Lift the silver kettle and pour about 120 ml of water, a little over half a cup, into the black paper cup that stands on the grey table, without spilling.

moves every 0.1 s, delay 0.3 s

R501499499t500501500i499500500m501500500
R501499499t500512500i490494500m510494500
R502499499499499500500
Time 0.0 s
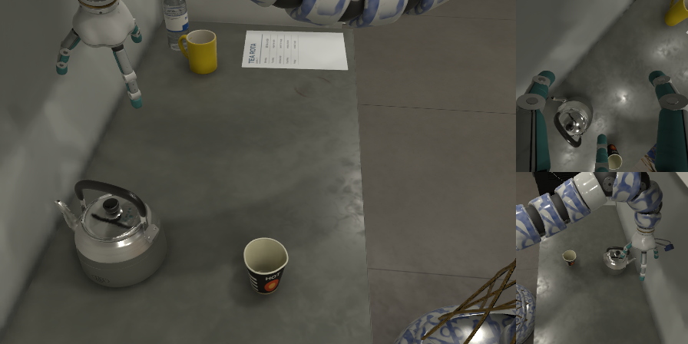C545 R435620436487595530598508515142t500418647i571541647m429541647e508568409

R504499499496497501500t500510499i491495499m509495499
R506499500493494501500t500507499i491495499m509495499
R508501501490490502500t500506500i490495500m510495500e512499513
R510502502487487502500t500506500i490494500m510494500e517499516
R511501501484486504500t500506500i489494500m511494500e517500518
R511501501484485505500t500507500i490494500m510494500
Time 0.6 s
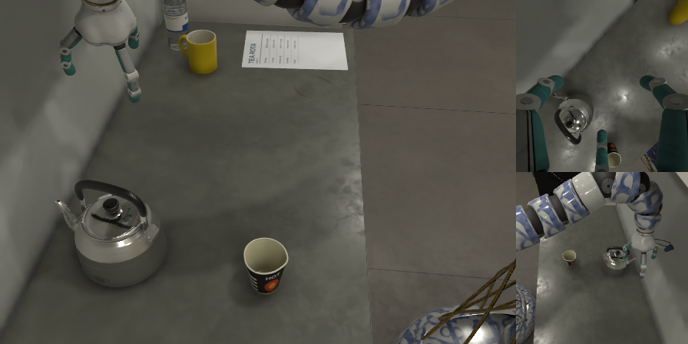C545 R435620435486596525598510518119t500432646i558534647m442534647e509569410

R512506499484485505500t500508500i490494500m510494500
R511508500484485505500t500508500i490494500m510494500
R510508500484485506500t500509500i495497500m505497500
R510510498484485506500t500509500i496497500m504497500
R510511497484485507500t500511500i497498500m503498500
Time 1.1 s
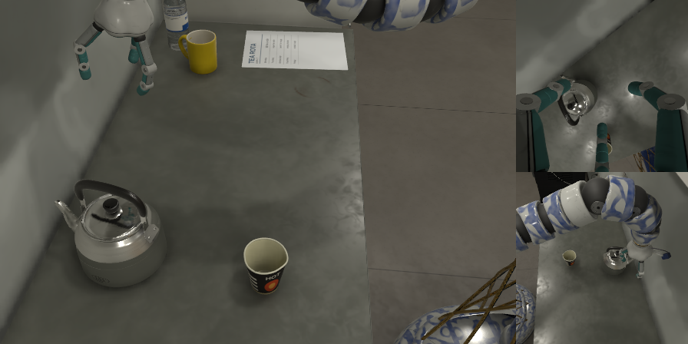C545 R439622435478597500591521535088t500443647i543525647m457525647e516570417

R509511497484485508500t500502500i495497499m505497499
R509513495484485509500t500510498i483491496m517491496
R508514494484486510500t500504499i495497499m505497499
R506514493485486511500t500514498i487493497m513493497
R506516492485486511500t500500501i508505502m492505502
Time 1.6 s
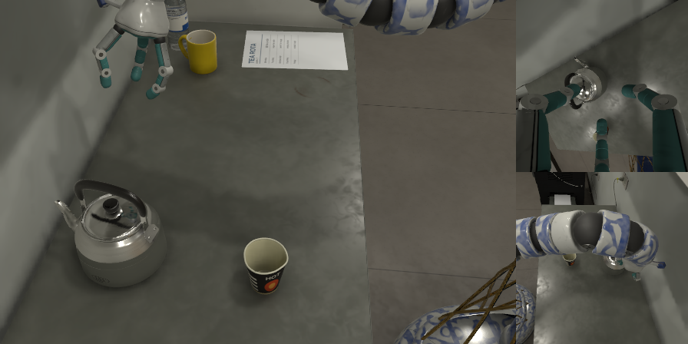C545 R443626434472593474580537547069t500456647i536521647m464521647e522575427

R505516490485487511500
R504516488485487512500
R503516486484488512500e510530532
R502517485484488513500e508533533
R501519482485489513500i501500500m499500500
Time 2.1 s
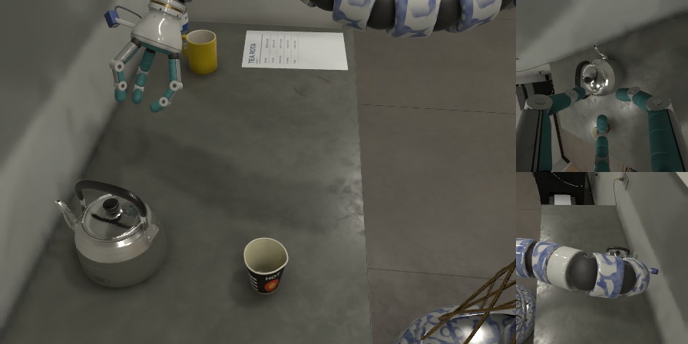C545 R445633430468577445560561551055t500462646i530518646m470518646e527584439

R499519480485489514500
R498518477485490514500
R497517478486491514500
R497516478487492513500e500525535
R497514480489494511500e495521531
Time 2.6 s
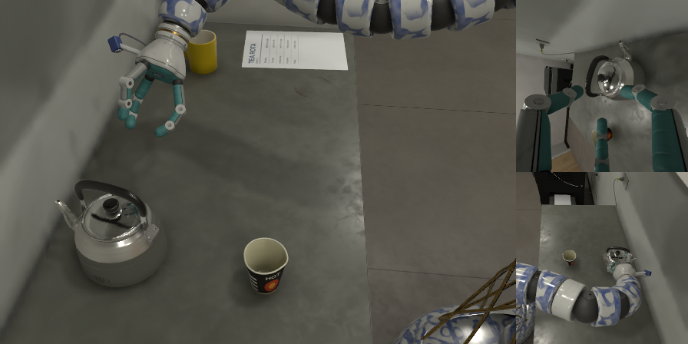C545 R445640423467556424537582544063t500461646i534520646m466520646e530597452

R497512481490495510500e492515528
R497510483491496509500e489506528
R497509485492497507500
R496506490495498505500
R498504493497499503500
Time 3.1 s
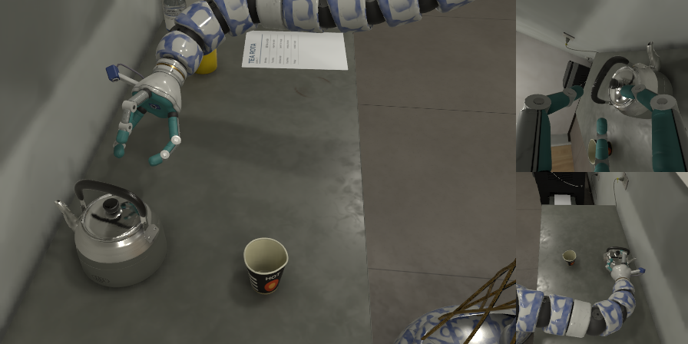C545 R443646413469534411516594530063t500461646i534520646m466520646e529605467

R499502497499500502500
hold
R501499498
hold
hold
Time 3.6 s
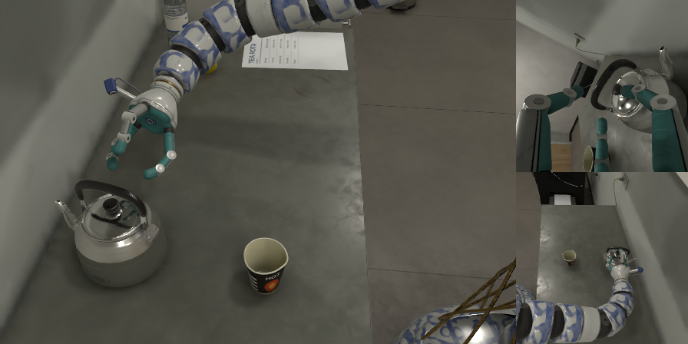C545 R442649409470524408508597523063t500461646i534520646m466520646e525606474

hold
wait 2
R503498499
hold
hold
R501498499
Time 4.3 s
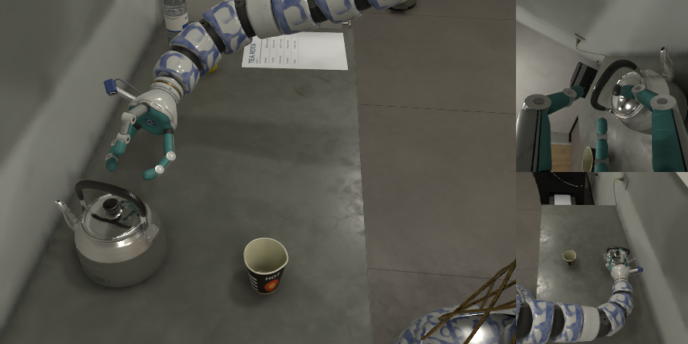C545 R442649408470524408508597523063t500461646i534520646m466520646e525606473

R501498499
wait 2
R500500497
R498501494
R495503488
R493505483
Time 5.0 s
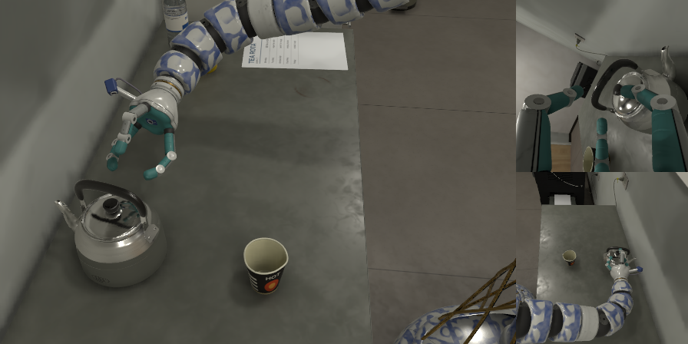C545 R442649408469524408508597523063t500461646i534520646m466520646e525607473

R491507480
R491508478
R490507477
R490507477500501500500
R492505477
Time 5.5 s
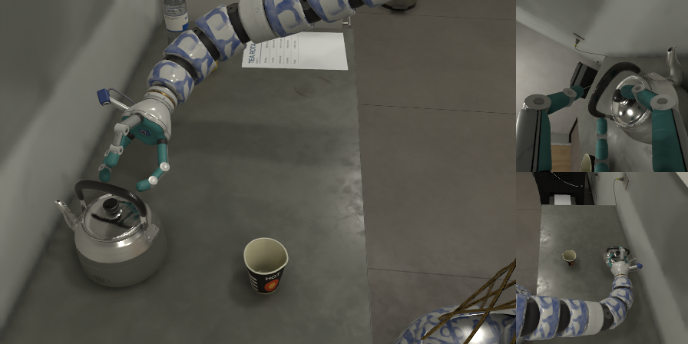C545 R439651402470524408507597522063t500461646i534520646m466520646e521606471

R493503479
R495499484
R497496489501501500500
R499495492
R500495496
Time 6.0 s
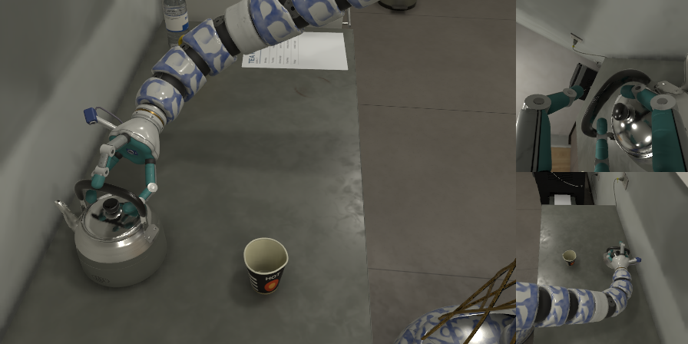C545 R435654394469523408508597522063t500461646i534520646m466520646e515605465

hold
R501498499
hold
hold
Rt500510500
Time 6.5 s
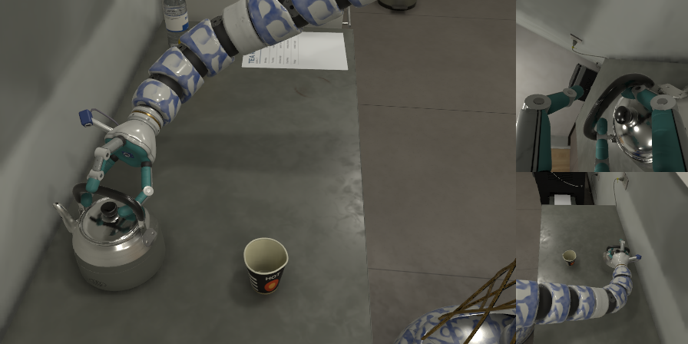C545 R434653391469524408508597523063t500461646i534520646m466520646e514604463

Rt500508503
Rt500517498
Rt500520494
Rt500522492
Rt500518493
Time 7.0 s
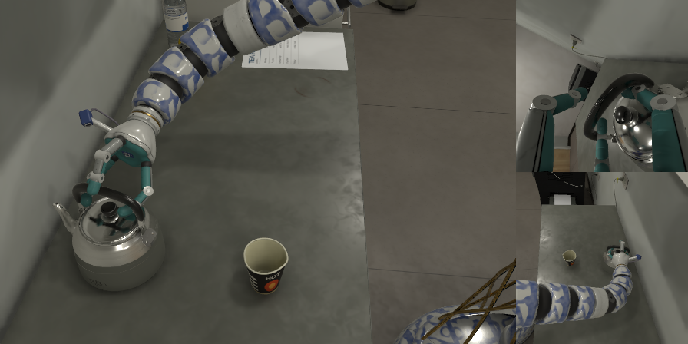C545 R434653391469524408508597523058t500468648i534520646m466520646e514604463

Rt500516494
Rt500515495
Rt500514495i501498500
Rt500515494m499498500
Rt500516492
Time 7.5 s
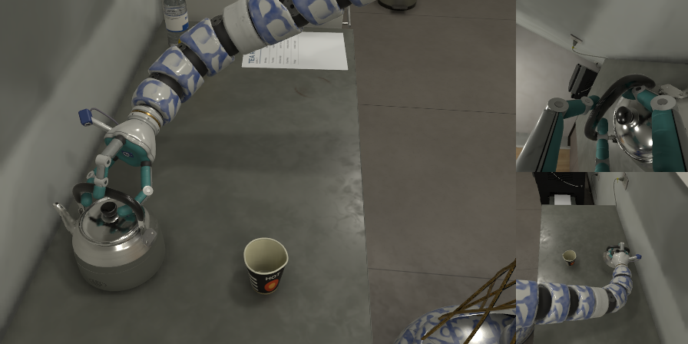C545 R434653390469524408508597523043t500490642i533521646m467521646e514604463

Rt500515492i502497500
Ri503497500m498498500
hold
R502503500
R501504499
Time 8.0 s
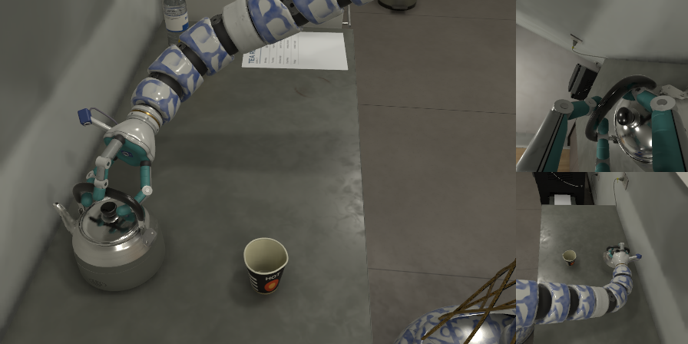C545 R434652390469524408508597523040t500493643i532522646m468521646e514603463

R501506498
R500507496
R500507495
R500506494
hold
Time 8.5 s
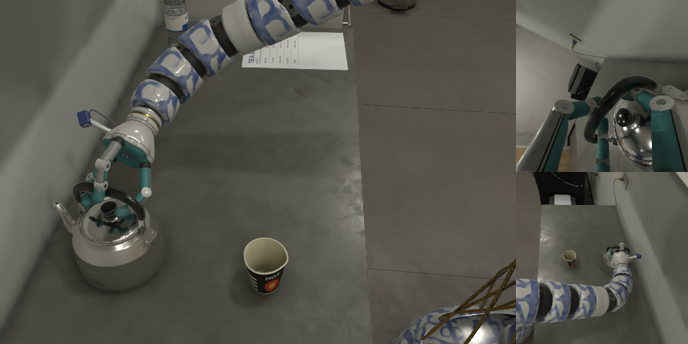C545 R433653390469525408508597523037t500494643i531520646m469520646e513604463

hold
hold
hold
hold
hold
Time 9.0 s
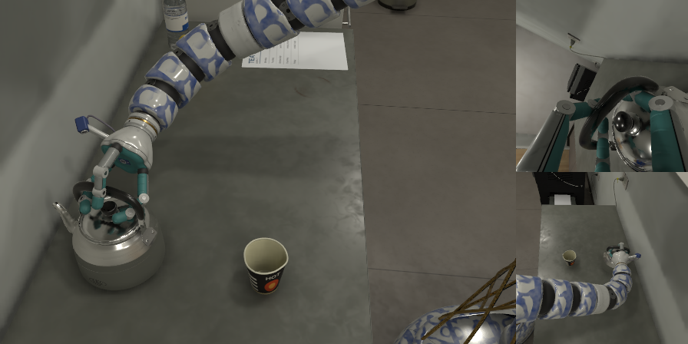C545 R433655388469525408508597524033t500498641i529519646m470520646e512604461

R503498500
R503494499
R503489499
R504481499e510504498
R504473499e517510491
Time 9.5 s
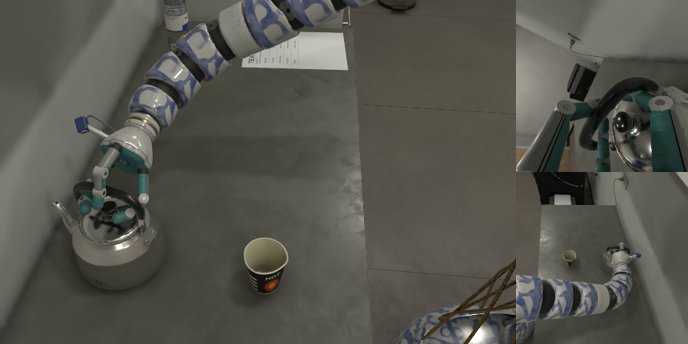C545 R433655388469525408508597524032t500499640i529520646m470521646e512604461

R506466497t500505498e521514482
R508463498t500505497e522512478
R511460497t500506496e519508476
R514462497t500507495
R517461495499499501500t500508494
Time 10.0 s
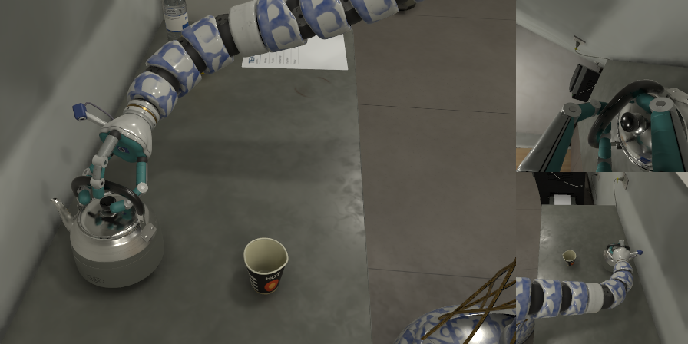C545 R434646387469524408508597523037t500507636i528523646m472524646e518607458

R520463494
R526467493
R531468492500499500500
R538471490
R543473488500498500500
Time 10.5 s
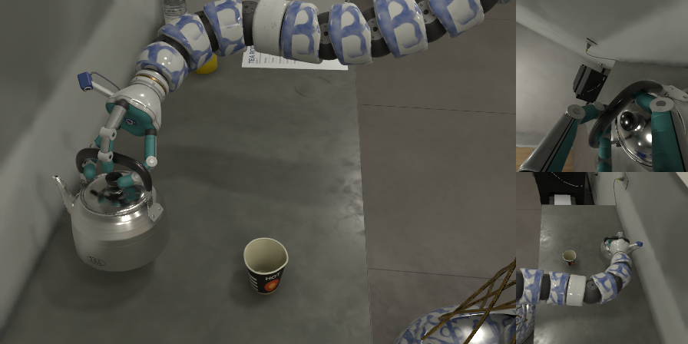C545 R440630387468524408508597523041t500512633i528524646m472524646e528610446

R548478486
R551482486499497500500e533510476
R553486486e537518486
R554488486500497501500e539523496
R555491485500497501500e542525503
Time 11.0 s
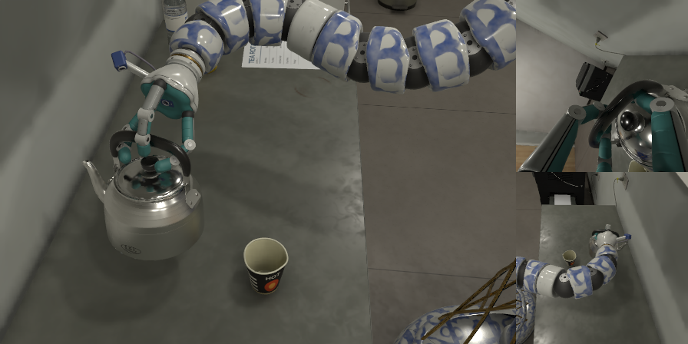C545 R458620383469525408508597523042t500513633i528524646m472524646e542612432

R555492484500496501500e543524509
R556495483e544523515
R556497484e546522520
R556499485499497500500e547520525
R555500486e547516531
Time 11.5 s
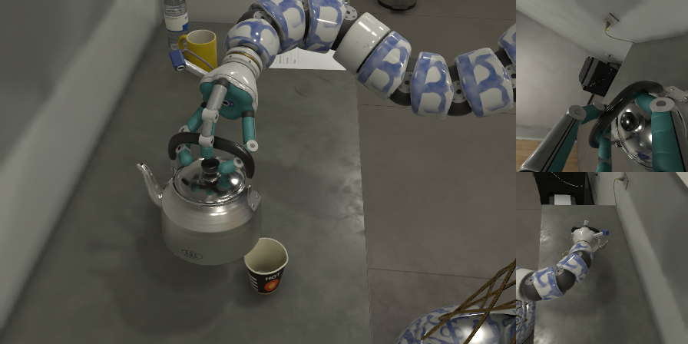C545 R479617379471525408507597524042t500513633i528524646m472524646e561621429

R556504485499497499500e547512525
R555505485499497498500e547509510
R553508486498497494500e545507498
R550513488496498489500e541508502
R542514490495498486500e533507506
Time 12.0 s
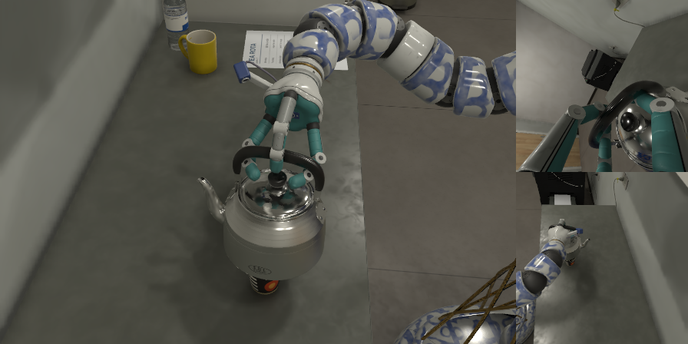C545 R506618372474525407507597524041t500513633i528524646m473524646e582629439

R534516493495498484500e525507504
R524517495496498484500
R515518496497499485500
R506519498498499488500
R500517500498499491500
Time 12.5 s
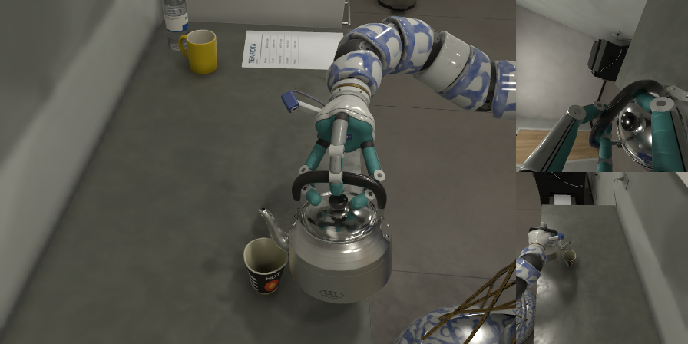C545 R525625368480523405524595518041t500513633i529523646m473525646e600633440

R496514501
R496509501500500497500
R497505500
R498501500
hold
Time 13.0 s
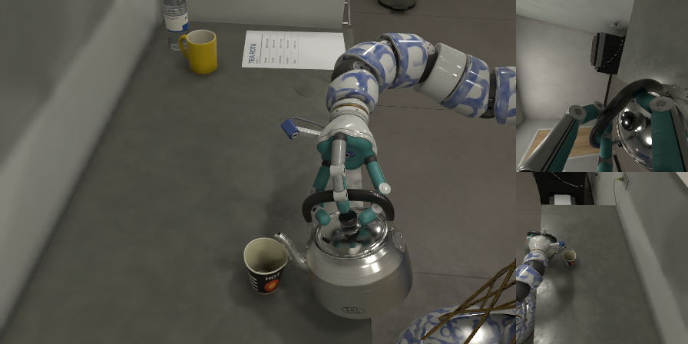C545 R527633368485522404537592515041t500513633i529522646m474526645e601635439

hold
hold
hold
hold
hold
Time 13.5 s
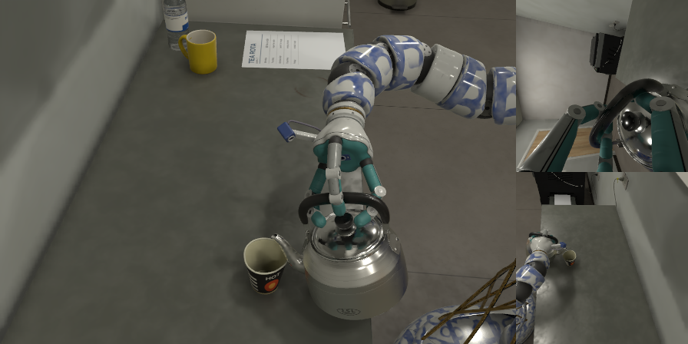C545 R526634368485522404537592515041t500513633i530522646m474526645e600636439

hold
hold
hold
hold
hold
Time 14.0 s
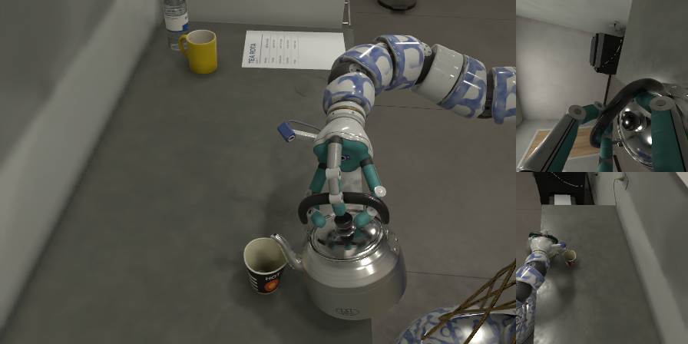C545 R526634368485522404537592515041t500513633i530522646m474526645e600636439

hold
hold
hold
hold
hold
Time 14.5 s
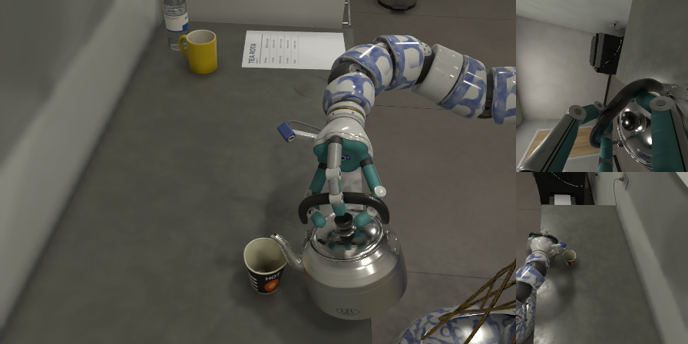C545 R526634368485522404537592515042t500513633i530521646m474526645e600636439

hold
hold
hold
hold
hold
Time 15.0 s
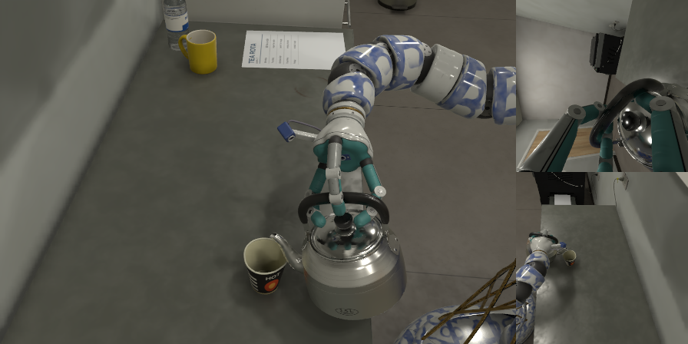C545 R526634368485522404537592515041t500513633i530522646m474526645e600636439

hold
hold
hold
hold
hold
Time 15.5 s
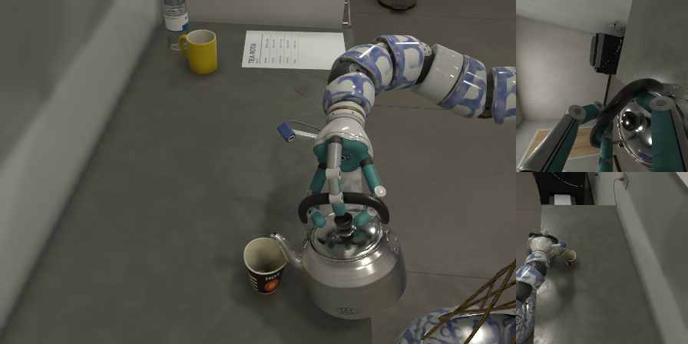C545 R526634368485522404537592515041t500513633i530521646m474526645e600636439

hold
hold
hold
hold
hold
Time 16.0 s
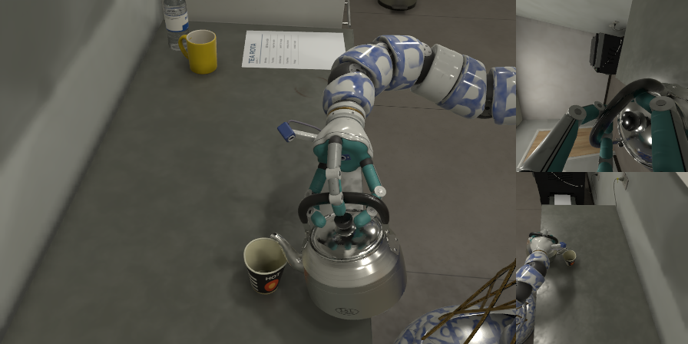C545 R526634368485522404537592515042t500513633i530521646m474526645e600636439

hold
hold
hold
hold
hold
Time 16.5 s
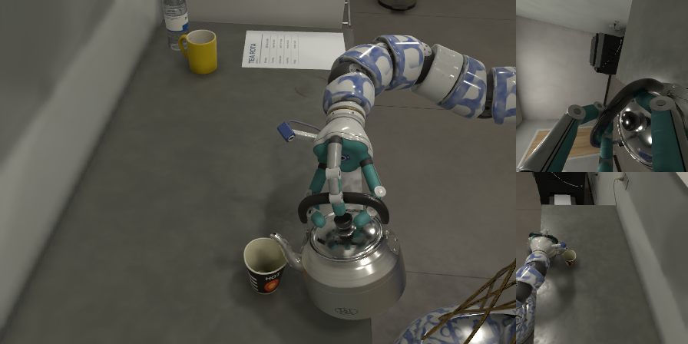C545 R526634368485522404537592515041t500513633i530522646m474526645e600636439

hold
hold
hold
hold
hold
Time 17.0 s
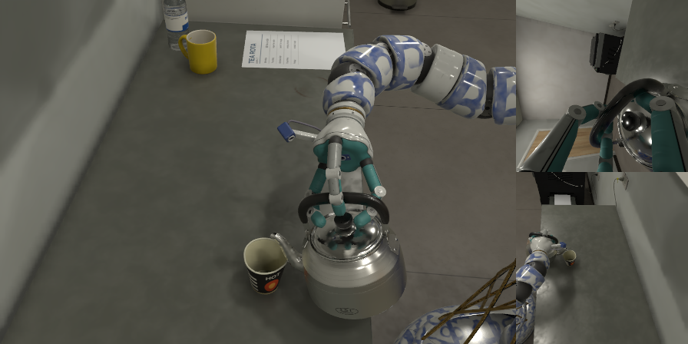C545 R526634368485522404537592515041t500513633i530521646m474526645e600636439

hold
hold
hold
hold
R500498500500500497500
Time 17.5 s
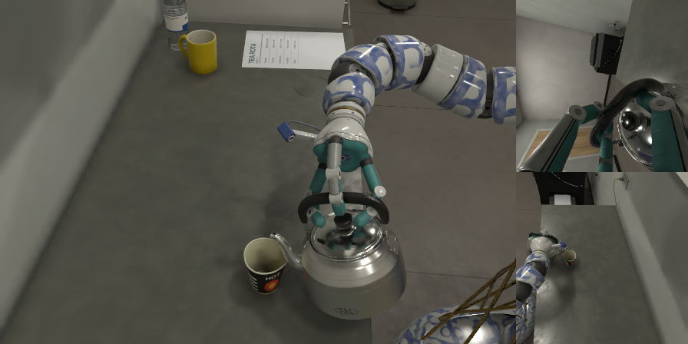C545 R526634368485522404537592515042t500513633i530521646m474526645e600636439

R498498501499500495500
R497497502499500494500e492499507
R496497503499500493500e490499512
R495497503499500492500e489499515
R495497502498500491500e489499513
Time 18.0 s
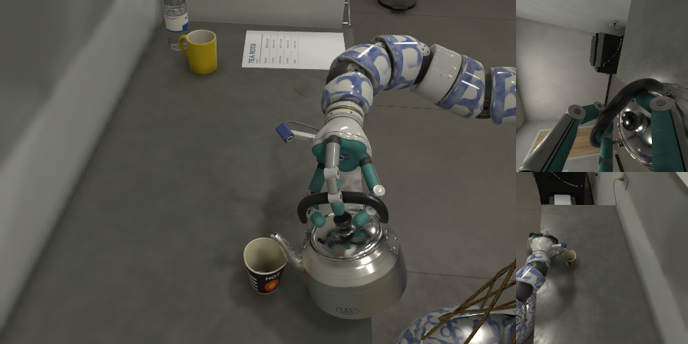C545 R525634368485522404540591515041t500513633i530521646m474526645e600636439

R496498501498500492500e490499509
R497498501499500493500
R498498500499500495500
hold
R500497499500500498500
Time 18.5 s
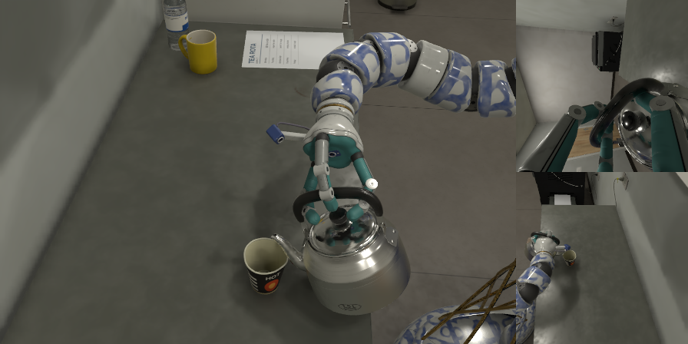C545 R523634369487521403548587513041t500513633i530521646m475527645e595636444

hold
hold
R501498500500500498500
hold
hold
